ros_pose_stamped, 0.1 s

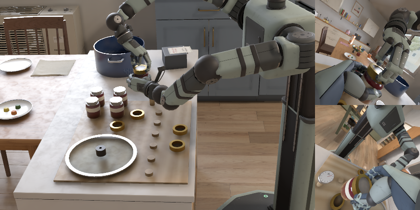R 495 -241 1019, 0 1 -100, -64 77 1, 50, tips 13 9 105, 20 71 105, 6 72 105, -8 36 47. L 497 -234 983, -34 -93 -14, -94 35 0, 51, tips 13 -7 105, 18 -71 105, 4 -71 105, -11 -70 102. Base. Camera 847 1395 1792, -21 -84 -49, -96 27 -5
right_pose: {position: {x: 0.4946, y: -0.2407, z: 1.0191}, orientation: {x: -0.343, y: 0.939, z: 0.005, w: 0.002}}
right_gripper: {position: 0.0499}
right_thumb: {thumb_x: 0.0132, thumb_y: 0.0090, thumb_z: 0.1045}
right_index: {index_x: 0.0201, index_y: 0.0711, index_z: 0.1053}
right_middle: {middle_x: 0.0062, middle_y: 0.0718, middle_z: 0.1051}
right_ring: {ring_x: -0.0084, ring_y: 0.0365, ring_z: 0.0465}
left_pose: {position: {x: 0.4971, y: -0.2336, z: 0.9829}, orientation: {x: 0.432, y: -0.620, z: 0.375, w: 0.537}}
left_gripper: {position: 0.0510}
left_thumb: {thumb_x: 0.0129, thumb_y: -0.0075, thumb_z: 0.1048}
left_index: {index_x: 0.0176, index_y: -0.0708, index_z: 0.1054}
left_middle: {middle_x: 0.0037, middle_y: -0.0714, middle_z: 0.1050}
left_ring: {ring_x: -0.0105, ring_y: -0.0702, ring_z: 0.1020}
base: {forward: 0.0000, left: 0.0000, turn_left: 0.000}

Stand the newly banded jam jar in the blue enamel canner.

right_pose: {position: {x: 0.4932, y: -0.2400, z: 1.0212}, orientation: {x: -0.121, y: 0.993, z: 0.005, w: 0.002}}
right_gripper: {position: 0.0350}
right_thumb: {thumb_x: 0.0165, thumb_y: 0.0492, thumb_z: 0.0914}
right_index: {index_x: 0.0178, index_y: 0.0504, index_z: 0.1022}
right_middle: {middle_x: 0.0058, middle_y: 0.0505, middle_z: 0.0992}
right_ring: {ring_x: -0.0084, ring_y: 0.0366, ring_z: 0.0465}
left_pose: {position: {x: 0.4974, y: -0.2331, z: 0.9827}, orientation: {x: 0.456, y: -0.602, z: 0.396, w: 0.522}}
left_gripper: {position: 0.0361}
left_thumb: {thumb_x: 0.0164, thumb_y: -0.0476, thumb_z: 0.0926}
left_index: {index_x: 0.0168, index_y: -0.0462, index_z: 0.1011}
left_middle: {middle_x: 0.0032, middle_y: -0.0603, middle_z: 0.1034}
left_ring: {ring_x: -0.0099, ring_y: -0.0649, ring_z: 0.1016}
base: {forward: 0.0000, left: 0.0001, turn_left: 0.000}
